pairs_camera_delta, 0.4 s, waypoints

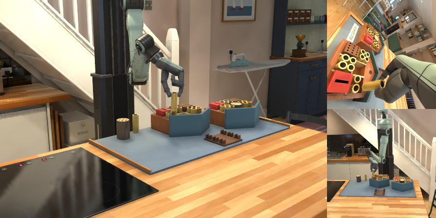R 49 -71 1747, 6 99 -12, 99 -4 16, 11, tips 20 35 148, 21 78 150, 8 52 80, -14 50 71. Base. Camera 1494, 0 -97 -25

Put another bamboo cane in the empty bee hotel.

position x=-2 y=+39 z=+10 rotation rx=+0.0 ry=+0.4 rz=-1.5 grip=-11 thumb thumb_x=+1 thumb_y=+6 thumb_z=-1 index index_x=+1 index_y=-6 index_z=-1 middle middle_x=+0 middle_y=+0 middle_z=+0 ring ring_x=+0 ring_y=-1 ring_z=+1 | base forward=+0 left=+0 turn_left=+0.0
